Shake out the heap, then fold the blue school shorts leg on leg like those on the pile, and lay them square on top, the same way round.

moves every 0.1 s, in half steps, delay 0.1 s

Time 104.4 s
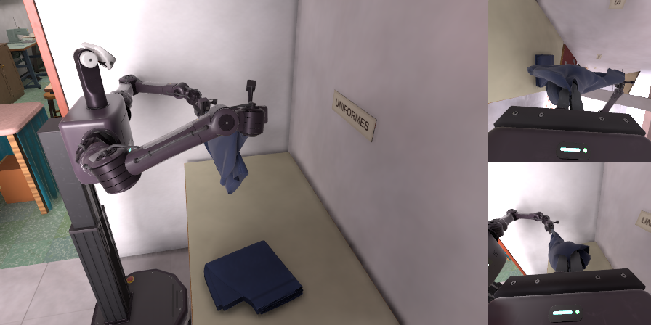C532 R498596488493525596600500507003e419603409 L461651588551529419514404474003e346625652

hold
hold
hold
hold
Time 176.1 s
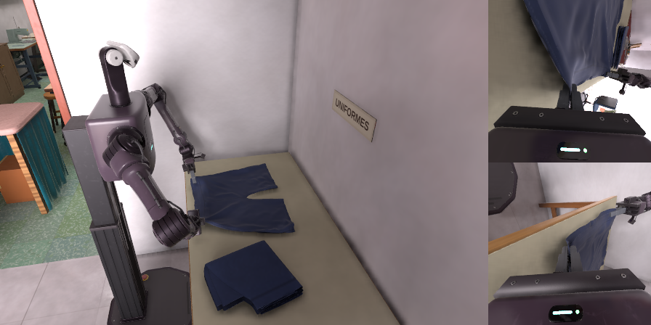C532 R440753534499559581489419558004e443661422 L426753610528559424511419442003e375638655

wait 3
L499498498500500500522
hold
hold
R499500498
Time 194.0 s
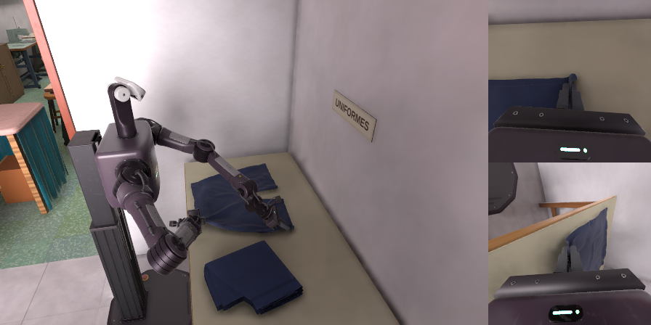C532 R441752534499559581489420558004e439677411 L548756523573568504502504400004e448681574

R493470510496500499500 L494436513
R492466512496500499500 L493428519498500499500
R493464517496500499500 L492426521
R495464519496500499500 L495428526498500499500
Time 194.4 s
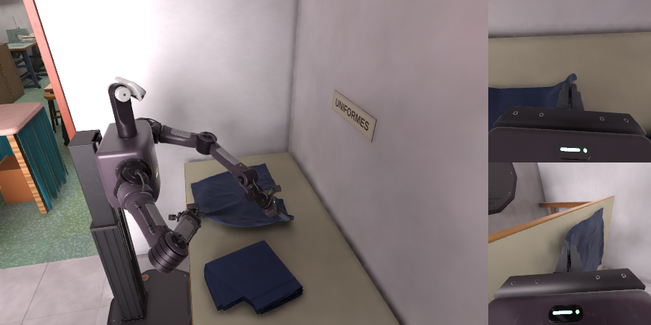C532 R440745537500561579489421560004e440675411 L547743526573568503502502400004e450675583

R497464520496500499500 L494428529496500499500
R494466523494500498500 L492430535496500499500
R493466525494500498500 L491432541
R491468524 L490434543496500501500
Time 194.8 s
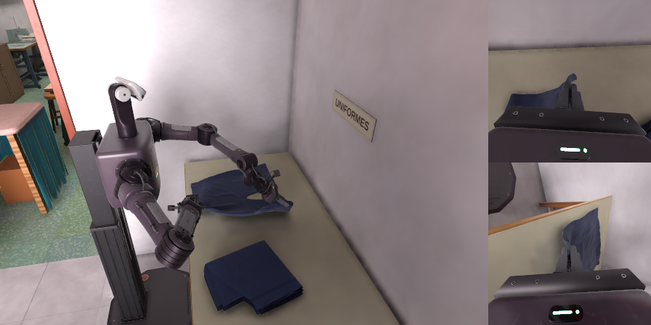C532 R439738541500564577488423563004e444674414 L546727533573568501502500400004e450668593

R493470525496500499500 L489438545
R492470529494500498500 L490440549496500499500
R491472531e542486543 L489440553494500498500
R491474533496500499500e541488545 L488444557
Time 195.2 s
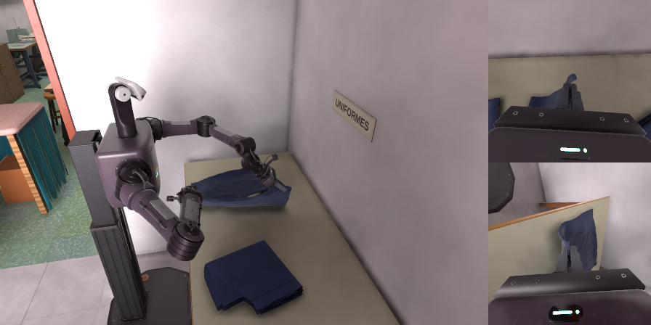C532 R438731547501566575488425565004e451673420 L544714543574568499501497400004e448663604

R493474533496500499500e538490548 L487448561496500499500
R493478533496500499500 L487454561496500499500
R490482535494500498500 L486462565496500499500
R490484537 L486466565494500500500
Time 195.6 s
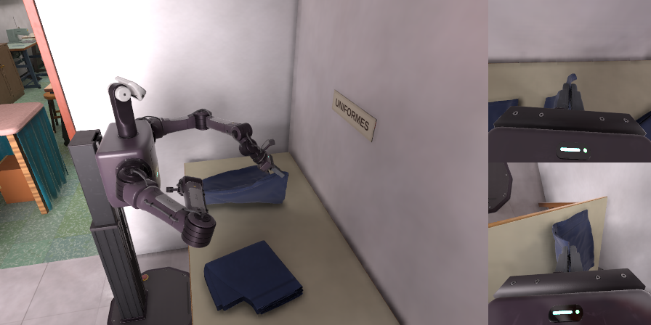C532 R437726554501568573488427568004e460671430 L542703557574567497501494400004e443659616

R492486537496500499500 L485472568494500500500
R492488537494500498500 L484474570494500498500
R490488537 L484478572
R489490539496500499500 L484480572496500499500
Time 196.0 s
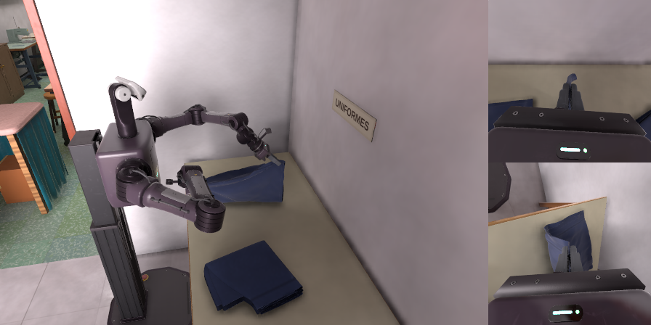C532 R435723564502571571487430570004e469668447 L538697574574567494501490401004e433657631

R490492537496498499500 L484482572494500498500
R492492537496500499500 L484488572494500500500
R490496537494500498500 L484492572494500500500
R490500537e507486558 L484498570494500498500e455500535
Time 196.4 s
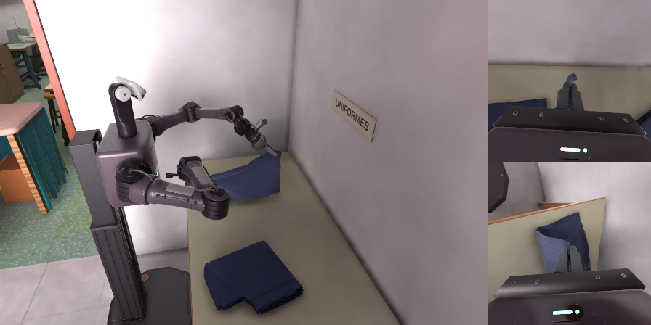C532 R434722571502573569487432572004e471667458 L536694589575566491501486401004e426658638

R490502537496500499500e506490554 L484502570494500498500
R490504537496500499500 L485506568494500498500
R490506535496500499500 L487512569494498498500
R493508533496500499500 L486518565494498498500
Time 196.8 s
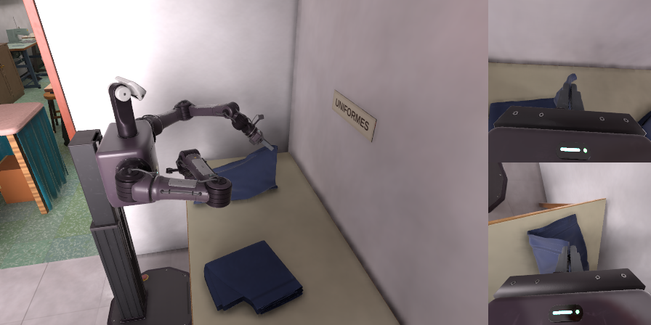C532 R432723581502575566486435575004e473665474 L533696607575565488502481402004e413659647

R494510529496500499500 L486518558494500498500
R494508523 L489516545
R493506517498500499500 L493512531498500499500
L496506515498500499500
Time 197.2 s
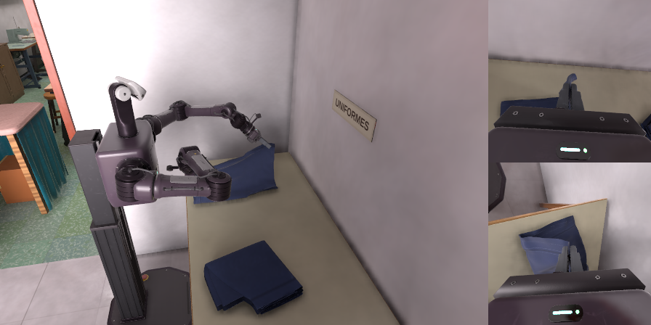C532 R431725587503577564486437576004e472666481 L531700618576564486501478403004e406661650

hold
hold
hold
hold
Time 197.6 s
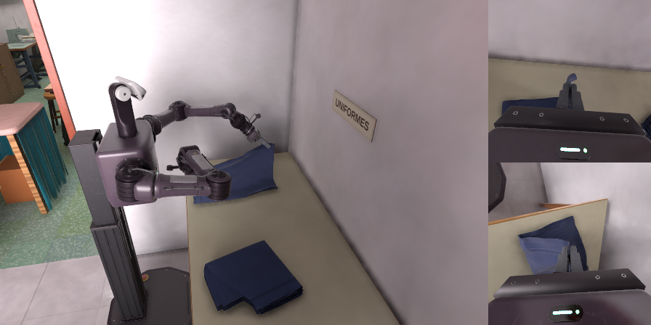C532 R431726587503577564485437577004e472666482 L531701619576564486501477403004e406661650

hold
L497498495
hold
L499498496
hold
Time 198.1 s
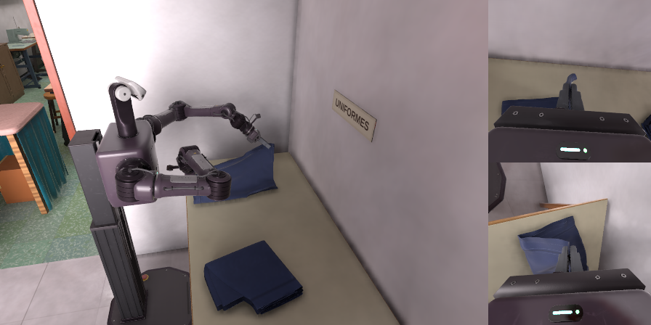C532 R431726587503577564485437577004e472666482 L530701618576564486501477403004e406661650

hold
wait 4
R496502505 L496502507
R495506511 L492508521498500499500
R493510517498500499500 L487516532496500499500
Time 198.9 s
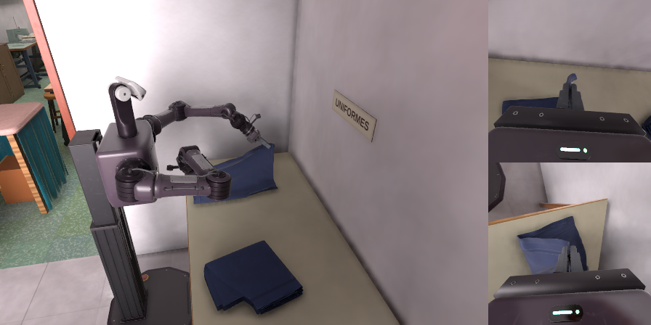C532 R431726588503577564486437577004e472666482 L530702620576564486501477403004e406661650

R492512523 L485520537494500498500
R493516525496500499500 L486526542494500498500
R494518523 L488530544495500496500
R492518521498500499500 L488534542495500496500
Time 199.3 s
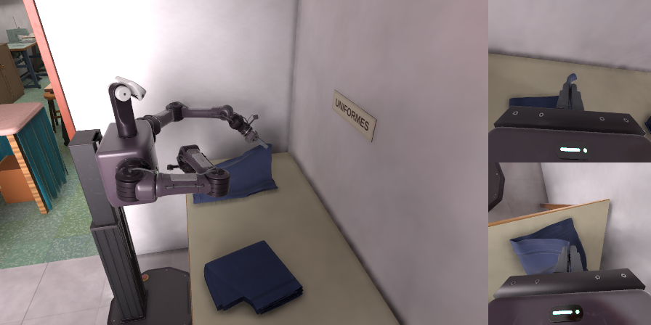C532 R430730594503579562485439578004e470668488 L528707629577562483501473404004e401663652

R493520519496500499500 L489536539494500498500
R495520519 L489538539494498498500
R495522519498500499500 L490542535494500498500
R495522517496500499500 L493546533494500498500
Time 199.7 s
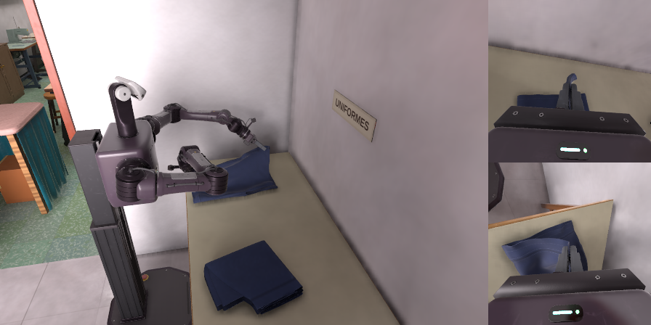C532 R428735600503580560485441580004e468670495 L526717639577560480501468405004e396666653

R496524515 L493548531494500498500
R494524513498500499500 L492548527494500498500
R495524511498500499500 L493548525494500498500
R495526511 L494548521494500498500
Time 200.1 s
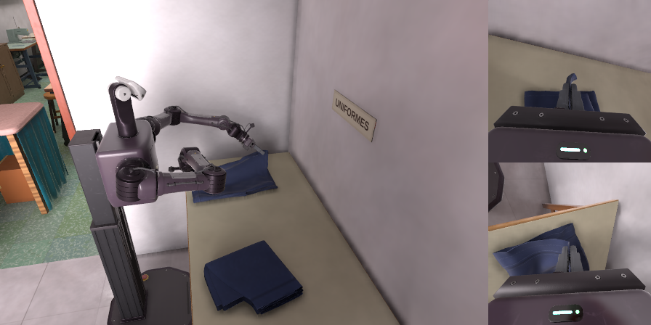C532 R428740603503581558485443581004e466672499 L525727646578559478501464407004e396668653

R497526512e491504516 L494550521494500498500
R495524509499500498500e491506516 L495550519496498499500
R496524505e490510514 L496546513496498499500
R497520503e493508509 L495536509496500499500
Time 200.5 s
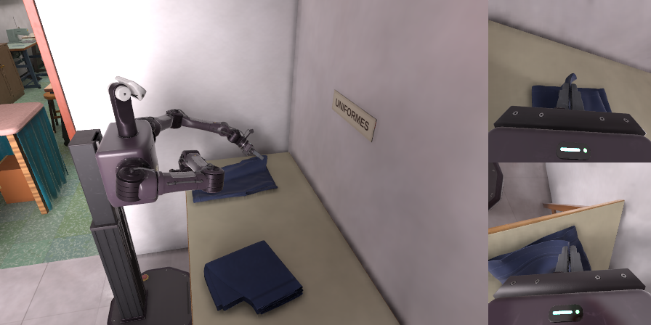C532 R427747606504582557484444582004e464674503 L524740651578557476501460408004e398674651

R498512501 L496526505
R498506499 L498514501
hold
hold
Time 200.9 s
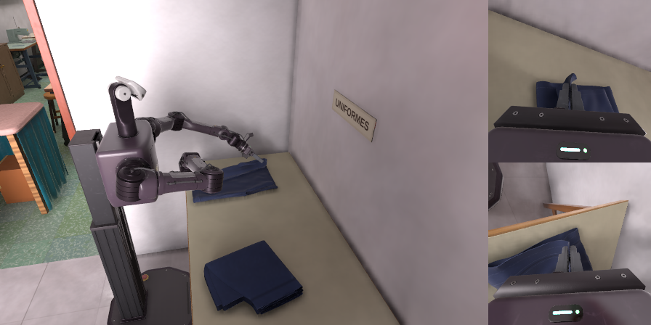C532 R427749606504582557484444581004e463675504 L524744652578557475501459409004e400675650

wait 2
L499496498
hold
L499496498499500498500
R499494496 L500490492
R501488490 L500480484502500501500
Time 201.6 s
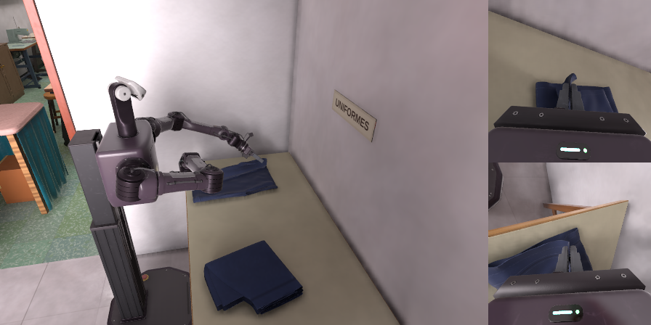C532 R427749606504582557484444581004e463675504 L524744652579556475500458409004e399675650

R502482484 L504466472504500501500
R502476480502500501500 L506454462506500502500
R502472478 L509448455508500502500
R503470474502502501500 L510442451508500500500e505478504
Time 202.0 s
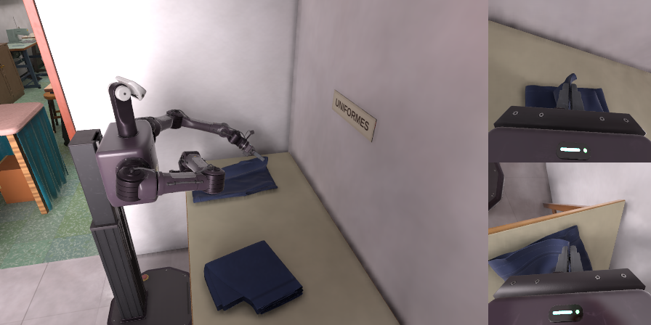C532 R428744603504582558484443581004e465673500 L526735644578558477501462407004e398672652

R503470474 L508442448506500500500
R504470472502500501500 L508442448506500500500
R504470472 L511444447506500502500
R504470472502500501500 L511444445508500502500
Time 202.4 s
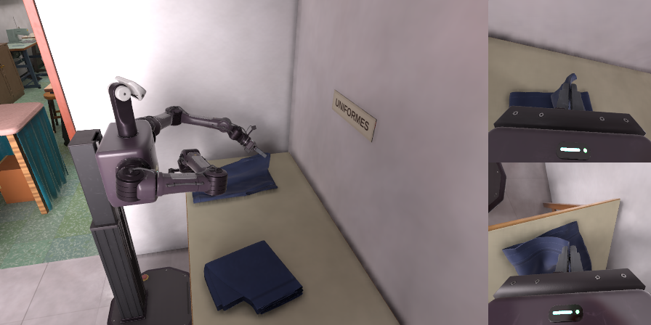C532 R429738597504581559485442580004e468670494 L528722633578559480501467406004e399668652

R504472470502500501500 L511444445508500500500
R506472471502500501500 L511444445508500500500
R504472470504500501500 L511446445508500502500
R504472470 L510448443508500502500
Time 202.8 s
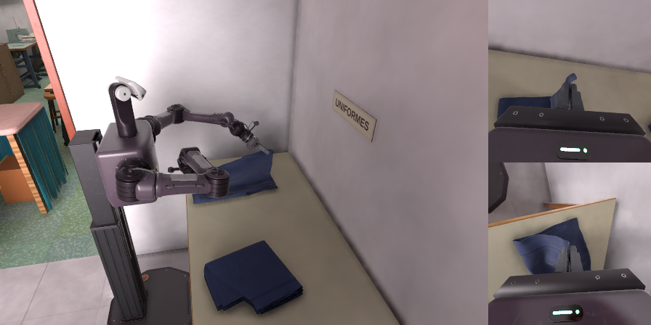C532 R431733592503580560486441579004e470668489 L530712623578561484501472404004e402666651

R507472469502500501500 L510448443508500502500
R505472468502500501500 L512446441508500500500
R505474468504500501500 L512450443508500500500
R504476470e508486463 L511456447508500502500
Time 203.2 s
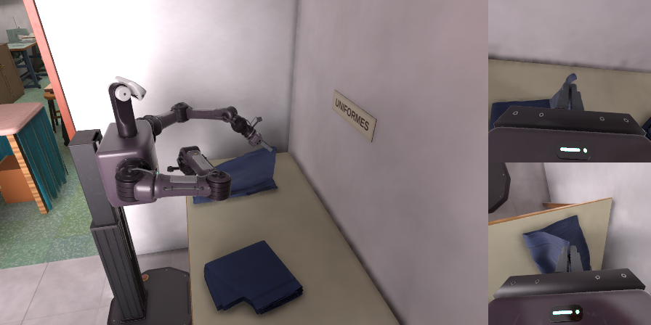C532 R432726584503578562486439578004e472666479 L533700609577563488502479402004e411662648

R503480474502500501500e504486472 L509462455506500502500
R502484480e502492478 L505470466504500501500e530482483
R499490487e502496486 L502482480504500501500
Re502500492 L500492492
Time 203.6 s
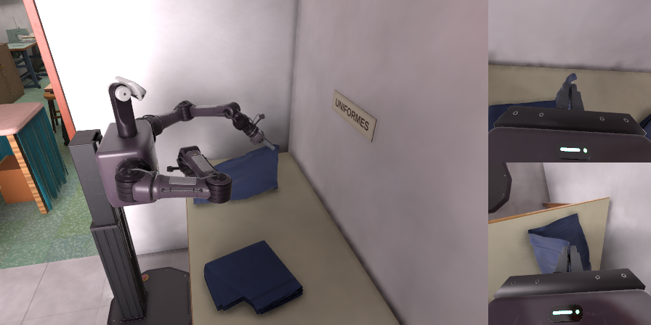C532 R433723580502578563486438577004e473664475 L535694602576564490502482402004e416659645

hold
L499498498
hold
hold
